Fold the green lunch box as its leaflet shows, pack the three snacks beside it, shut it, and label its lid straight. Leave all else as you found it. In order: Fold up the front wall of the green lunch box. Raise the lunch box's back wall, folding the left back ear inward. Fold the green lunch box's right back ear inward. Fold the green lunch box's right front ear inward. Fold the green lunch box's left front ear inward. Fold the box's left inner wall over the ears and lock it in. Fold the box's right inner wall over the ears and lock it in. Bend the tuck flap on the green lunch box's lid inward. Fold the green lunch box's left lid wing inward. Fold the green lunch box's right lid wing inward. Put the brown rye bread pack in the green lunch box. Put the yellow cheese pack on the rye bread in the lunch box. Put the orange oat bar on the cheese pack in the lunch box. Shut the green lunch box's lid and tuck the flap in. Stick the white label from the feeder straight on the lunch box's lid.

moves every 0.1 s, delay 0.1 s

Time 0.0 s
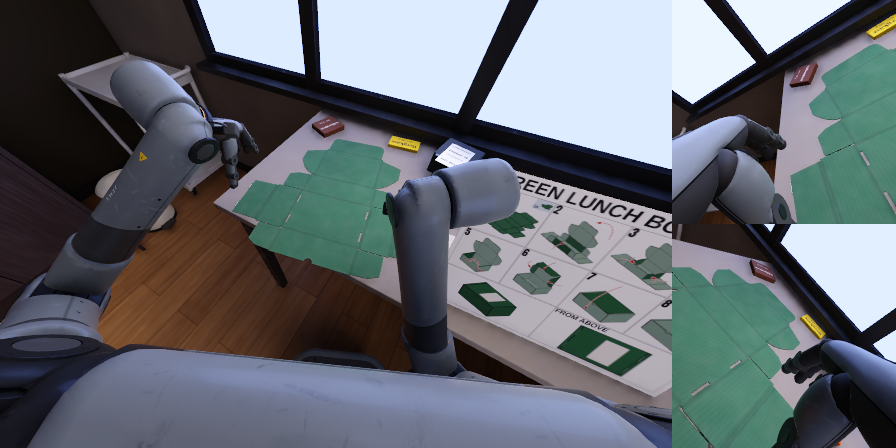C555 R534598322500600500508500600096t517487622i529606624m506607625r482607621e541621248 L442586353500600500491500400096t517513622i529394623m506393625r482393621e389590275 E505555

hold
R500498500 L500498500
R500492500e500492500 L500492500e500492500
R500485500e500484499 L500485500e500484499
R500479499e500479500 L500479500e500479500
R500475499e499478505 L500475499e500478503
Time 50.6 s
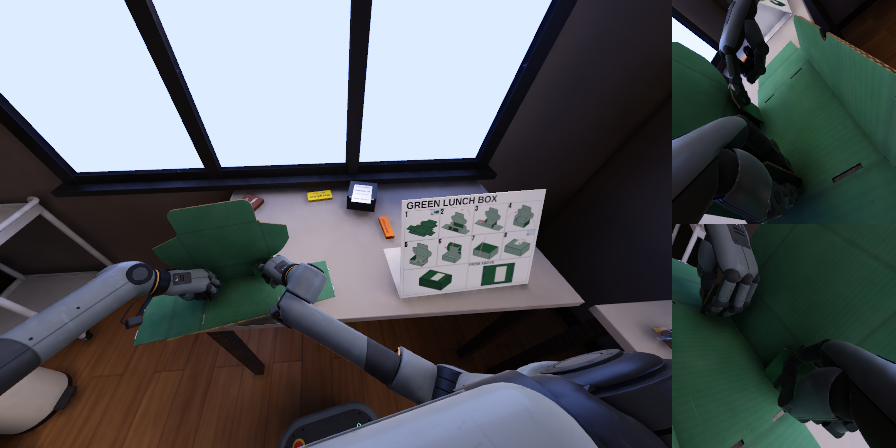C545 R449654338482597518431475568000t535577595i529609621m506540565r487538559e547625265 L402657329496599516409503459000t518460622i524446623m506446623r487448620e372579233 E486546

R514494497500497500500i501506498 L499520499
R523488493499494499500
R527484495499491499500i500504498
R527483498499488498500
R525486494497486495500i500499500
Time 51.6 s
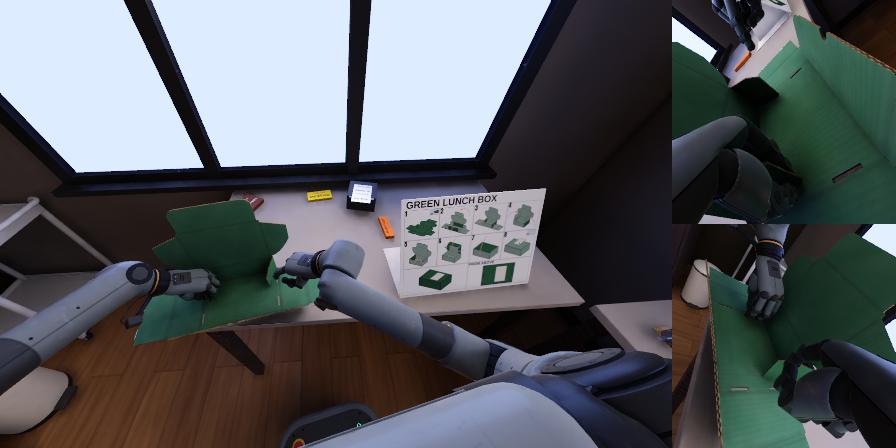C545 R471641328490599508410488541000t535577595i530611620m506540565r487538559e572618274 L401657329496599516409503459000t518460622i524446623m506446622r487448620e372579233 E486546

R520491486496485490500
R520491486496485490500
R520492485495485490500
R517493488495487491500
R509497495497493495500
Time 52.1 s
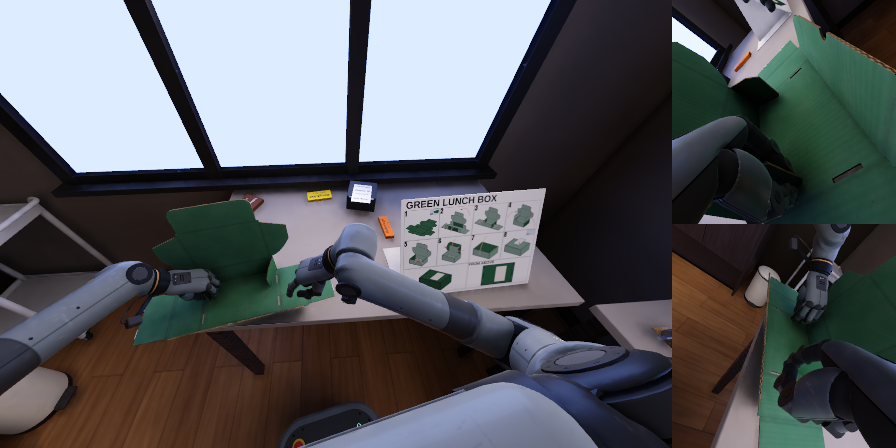C545 R484635318507600501401506515000t535577595i530610621m506540565r487538559e581611282 L401657329496599516409503459000t518460622i524446623m506446622r487448620e372579233 E486546

hold
hold
hold
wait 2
R497502504
R496503505
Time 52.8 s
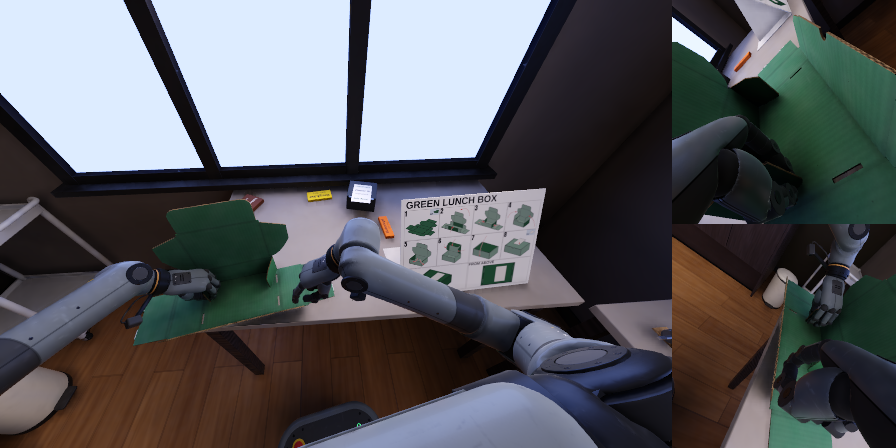C545 R486634316511599499401511508000t535577595i530610621m506540565r487538559e582609283 L401657329496599516409503459000t518460622i524446623m506446622r487448620e372579233 E486546

R496503505
hold
hold
R499504502499499499500
R498514494499497497500
R497525488500496496500
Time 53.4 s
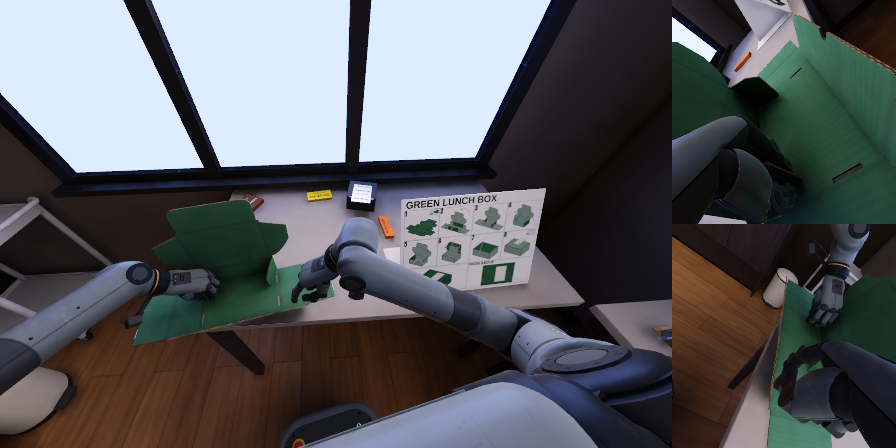C545 R486634317511599499401511508000t535577595i530610621m506540565r487538559e581609284 L401657329496599516409503459000t518460622i524446623m506446622r487448620e372579233 E486546

R498533492500496498500
R498535500499497499500
R497532509499497500500
R495526515500498500500
R493514522
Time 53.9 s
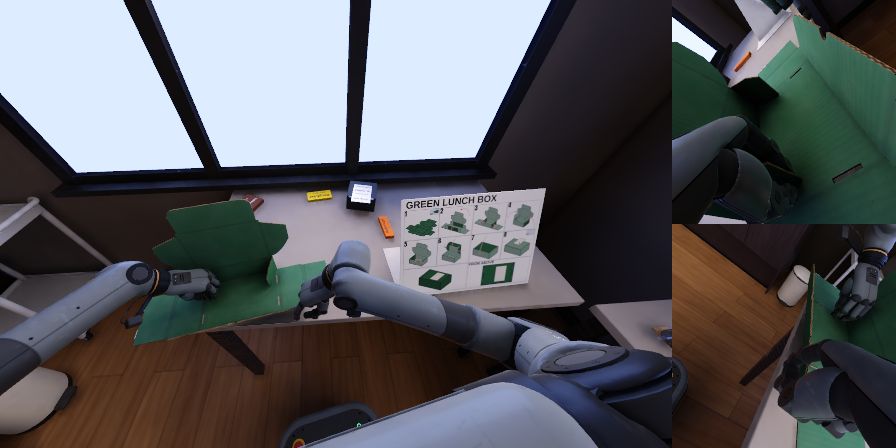C545 R486650313515599499401515501000t535577595i530610621m506540565r487538559e582611281 L401657329496599516409503459000t518460622i524446623m506446622r487448620e372579234 E486546

R491504527
R487496529
R483493528
R476491524500499500500
R469491518499498500500
